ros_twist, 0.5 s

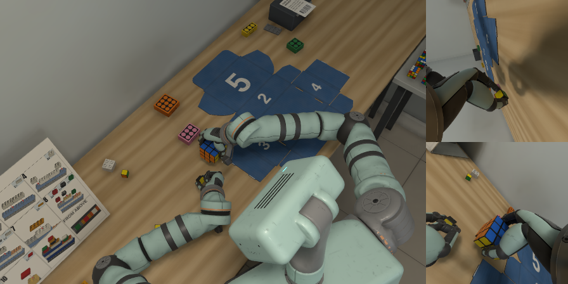R 541 -74 88, 0 0 -100, 92 38 0, 50, tips 13 9 104, 19 71 105, 4 71 105. L 490 -7 47, 71 30 -64, -38 92 0, 7, tips 13 -25 104, 13 -51 105, 6 -38 53. Base. Camera -49 247 1185, 47 -26 -84, -49 -87 -1

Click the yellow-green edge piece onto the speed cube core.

right_twist: {linear: {x: 0.002, y: -0.003, z: 0.001}, angular: {x: 0.00, y: 0.00, z: 0.00}}
right_gripper: {position: 0.035}
right_thumb: {thumb_x: -0.003, thumb_y: -0.015, thumb_z: 0.013}
right_index: {index_x: 0.001, index_y: 0.009, index_z: 0.004}
right_middle: {middle_x: 0.001, middle_y: 0.008, middle_z: 0.005}
left_twist: {linear: {x: -0.045, y: -0.053, z: -0.065}, angular: {x: 0.07, y: -0.17, z: -0.01}}
left_gripper: {position: 0.000}
left_thumb: {thumb_x: -0.001, thumb_y: 0.020, thumb_z: 0.005}
left_index: {index_x: -0.004, index_y: -0.018, index_z: 0.005}
left_middle: {middle_x: 0.000, middle_y: 0.000, middle_z: 0.000}
cmd_vel: {linear: {x: 0.000, y: 0.000}, angular: {z: 0.000}}
